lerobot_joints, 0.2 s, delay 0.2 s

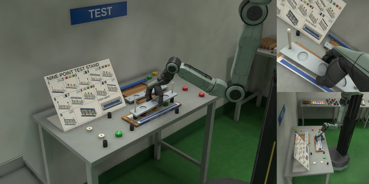R joints -11 -2 118 -14 -91 34, 518 58 66, -10 12 -99, 90 -42 -14, 46, tips 20 24 149, 31 92 150, 8 87 150, -13 50 73. Torso joints 705. Base. Camera 25 1521 863, 34 -84 -43, -93 -38 0
{"j1.pos": -10.7, "j2.pos": -1.8, "j3.pos": 118.1, "j4.pos": -14.0, "j5.pos": -90.6, "j6.pos": 34.0, "grip.pos": 40, "thumb_x.pos": 19.9, "thumb_y.pos": 23.7, "thumb_z.pos": 148.7, "index_x.pos": 30.6, "index_y.pos": 91.7, "index_z.pos": 150.0, "middle_x.pos": 8.3, "middle_y.pos": 86.9, "middle_z.pos": 149.6, "ring_x.pos": -13.4, "ring_y.pos": 49.7, "ring_z.pos": 73.4, "t1.pos": 705.0, "forward.pos": 0.0, "left.pos": 0.0, "turn_left.pos": 0.0}

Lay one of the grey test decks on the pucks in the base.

{"j1.pos": -10.7, "j2.pos": -2.3, "j3.pos": 117.3, "j4.pos": -14.0, "j5.pos": -89.1, "j6.pos": 34.3, "grip.pos": 39, "thumb_x.pos": 20.0, "thumb_y.pos": 25.0, "thumb_z.pos": 148.2, "index_x.pos": 30.6, "index_y.pos": 90.2, "index_z.pos": 149.9, "middle_x.pos": 7.9, "middle_y.pos": 86.5, "middle_z.pos": 149.5, "ring_x.pos": -13.4, "ring_y.pos": 49.0, "ring_z.pos": 76.2, "t1.pos": 705.1, "forward.pos": 0.0, "left.pos": 0.0, "turn_left.pos": 0.0}
